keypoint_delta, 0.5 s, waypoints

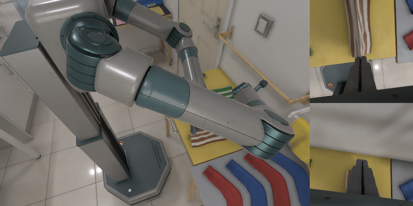R 475 759 533, 61 77 18, 29 0 -96, 2. L 120 763 431, 0 100 1, 29 0 -96, 2. Base. Camera 1641, -7 77 63, 100 9 0

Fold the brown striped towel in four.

R499474490509495497506495505 L504472491497500503500500494 B500500500
